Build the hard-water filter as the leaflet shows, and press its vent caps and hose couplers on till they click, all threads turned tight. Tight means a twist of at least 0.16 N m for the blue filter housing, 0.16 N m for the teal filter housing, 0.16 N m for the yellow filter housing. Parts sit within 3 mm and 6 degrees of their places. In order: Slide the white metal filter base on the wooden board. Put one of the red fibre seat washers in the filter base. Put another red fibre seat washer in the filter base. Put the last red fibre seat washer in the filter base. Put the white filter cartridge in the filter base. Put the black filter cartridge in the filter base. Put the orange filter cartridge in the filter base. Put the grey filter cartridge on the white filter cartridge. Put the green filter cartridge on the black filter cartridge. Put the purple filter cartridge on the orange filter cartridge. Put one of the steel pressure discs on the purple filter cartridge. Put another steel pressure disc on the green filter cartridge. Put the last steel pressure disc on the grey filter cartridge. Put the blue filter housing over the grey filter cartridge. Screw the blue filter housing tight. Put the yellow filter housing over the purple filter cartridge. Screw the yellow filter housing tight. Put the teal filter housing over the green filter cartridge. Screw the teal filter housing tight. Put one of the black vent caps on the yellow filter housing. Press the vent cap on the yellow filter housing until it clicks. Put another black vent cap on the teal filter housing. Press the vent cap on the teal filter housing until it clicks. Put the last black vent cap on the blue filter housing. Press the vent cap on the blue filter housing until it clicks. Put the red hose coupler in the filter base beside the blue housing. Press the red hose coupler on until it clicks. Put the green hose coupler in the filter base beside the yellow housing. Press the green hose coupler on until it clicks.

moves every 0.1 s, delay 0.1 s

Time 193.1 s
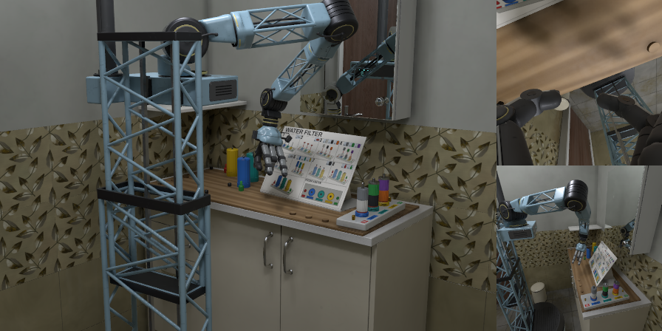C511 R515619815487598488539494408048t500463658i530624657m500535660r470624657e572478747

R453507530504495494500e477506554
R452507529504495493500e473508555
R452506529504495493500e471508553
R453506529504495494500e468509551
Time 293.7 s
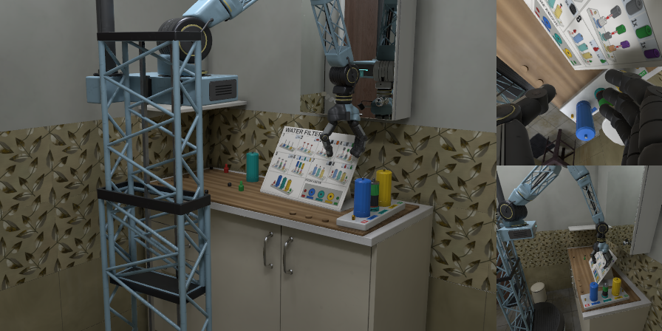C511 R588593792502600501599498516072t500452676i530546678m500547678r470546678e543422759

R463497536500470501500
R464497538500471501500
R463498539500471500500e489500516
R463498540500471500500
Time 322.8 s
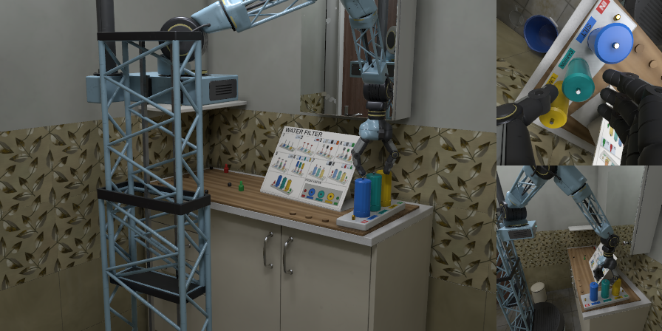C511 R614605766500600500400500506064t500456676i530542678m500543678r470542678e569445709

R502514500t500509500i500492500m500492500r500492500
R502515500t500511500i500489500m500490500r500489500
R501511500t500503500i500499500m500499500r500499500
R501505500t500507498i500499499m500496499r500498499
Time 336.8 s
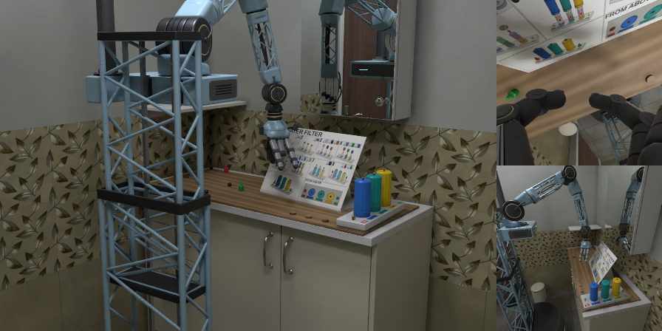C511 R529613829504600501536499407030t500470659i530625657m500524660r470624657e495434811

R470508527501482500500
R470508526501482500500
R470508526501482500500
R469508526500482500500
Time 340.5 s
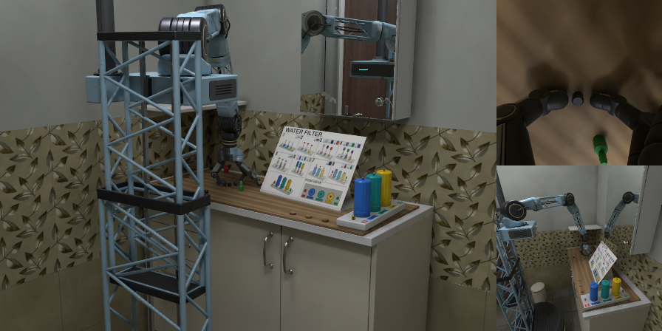C511 R483649887500600507599500511027t500474658i530625657m500524660r470624657e467476833

Rt500500499m500498499r500499501
Rt500501499i500497503m500496498r500495504
Rt500502498i500493506m500493496r500493506
Rt500504498i500492507r500492506
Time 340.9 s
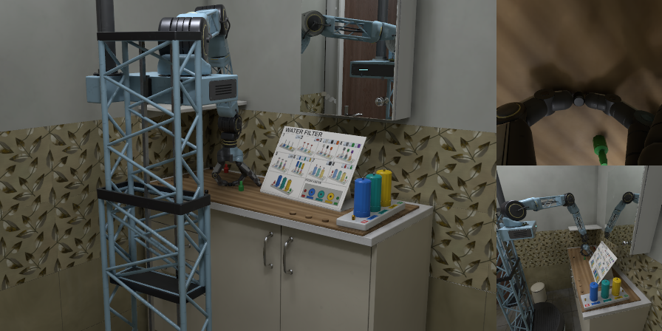C511 R483649887500600507599500511015t500479657i530624657m500517659r470623658e467476833

Rt500506498i500492506m500493497r500492506
Rt500506498i500492506m500493497r500492506
R499501500500500501500i500492506r500492506
Ri500492505m500492497
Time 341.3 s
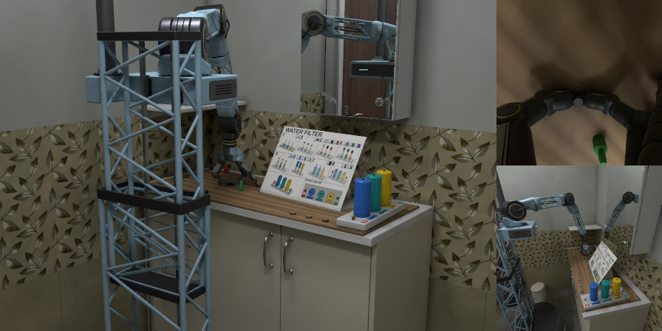C511 R483649887500600507599499511012t500481657i530615665m500516659r470618662e466476833

R499500499i500492505r500492506
R498495497t500505498i500494504
R498488493i500492505m500491496r500492505
R499479484500501501500i500493504r500492505
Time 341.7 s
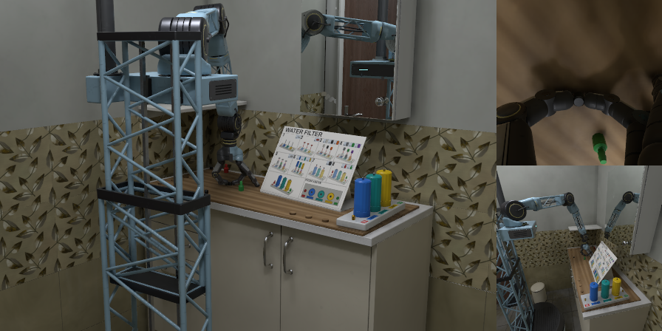C511 R483648886501600507599499511012t500481657i530609669m500516659r470613666e466475832

R499470476r500492505
R499466466500502500500i500496502r500492505
R501465460500502500500i500496502r500492505
R507468456500502499500i500496502r500493504
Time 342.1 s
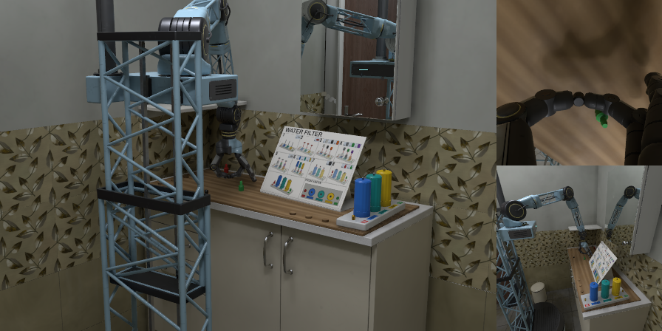C511 R482637877500600508600499509012t500481657i530602673m500516659r470603672e468461829

R514471455499503499500
R522476456499503500500
R530479459i500498501r500499500
R538484461499502500500
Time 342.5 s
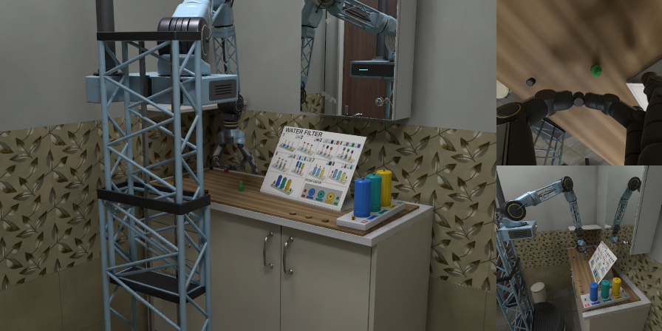C511 R487624858502600508600498505012t500481657i530598675m500516659r470597676e475444822

R541486464
R542488466500502500500i500499500r500498500
R543488466500502501500
R544488465i500499500
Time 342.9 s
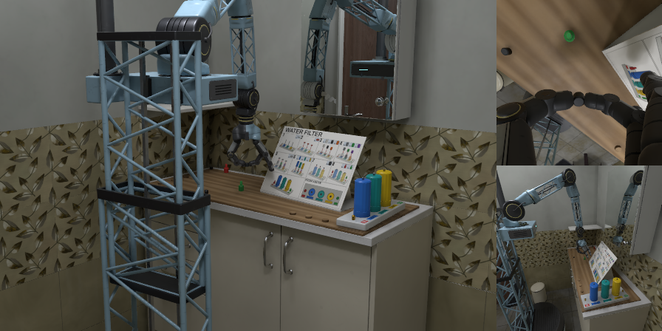C511 R504618843502600508600497503012t500481657i530596676m500516659r470596676e493436813

R544488466499502500500
R542489466499502500500
R542488467500502500500
R543489466
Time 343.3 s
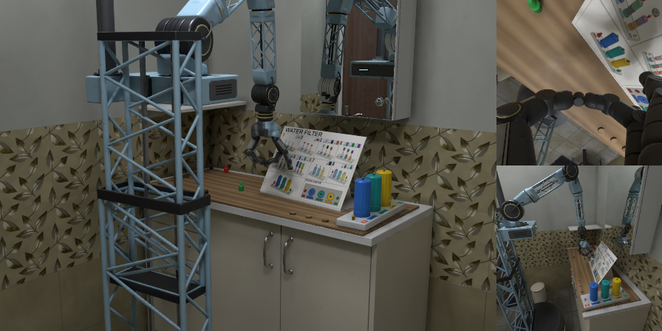C511 R522613828502600508600498500012t500481657i530595676m500516659r470594676e510431801

R545488466500502500500
R543488466
R542488467499502500500
R543488467
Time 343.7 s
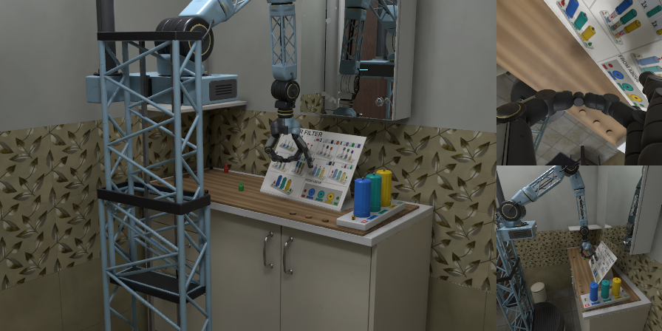C511 R541608814502600508600498498012t500481657i530595676m500516659r470594676e525426787

R544489467500502500500
R544489467500502500500
R545489468500502500500
R546490470
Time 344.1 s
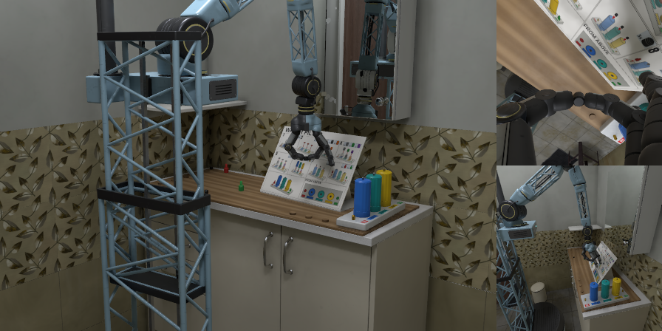C511 R559603799502600508600498495012t500481657i530595676m500516659r470594676e535423772

R546492472
R550495478500499500500e523505467
R553498484500497501500e524511471
R555501490500496501500e523516478
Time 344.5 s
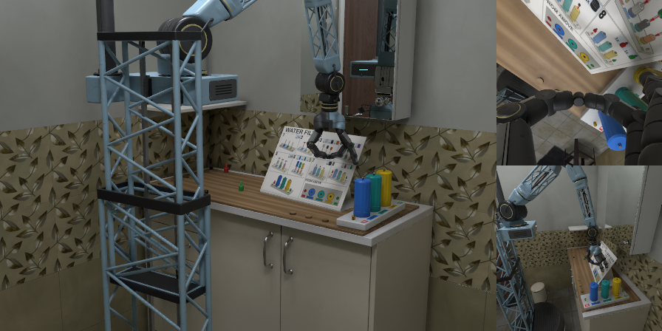C511 R580599788502600508600498495012t500481657i530595676m500516659r470594676e545423758

R555503495500495500500e522520483
R555505497500495500500
R555506496500495500500
R554507497500495500500
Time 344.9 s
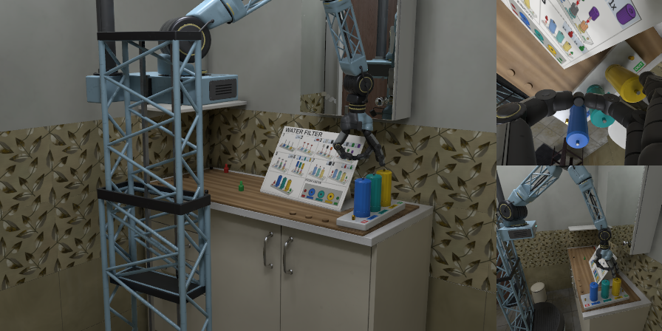C511 R603600784500600507600500502012t500481657i530595676m500516659r470594676e554431749

R550507498500495500500
R539509499500496499500
R527510499500497499500
R513507500
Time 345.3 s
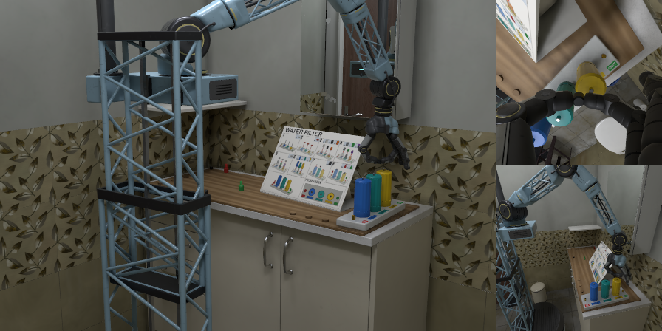C511 R624604783499600507600501509012t500481657i530595676m500516659r470594676e562443745

hold
hold
hold
R500502501
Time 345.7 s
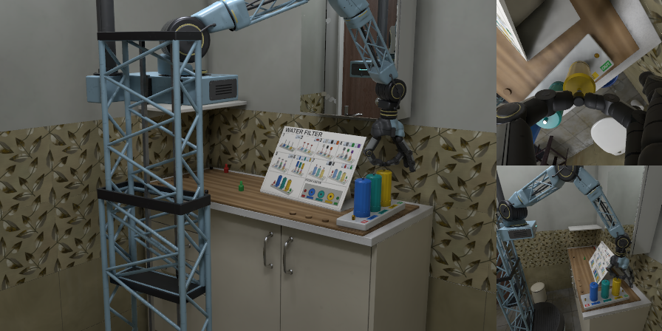C511 R627605783499600507599500510012t500481657i530595676m500516659r470594676e564446745

R500505502
R500506502
R500506501
R500506500
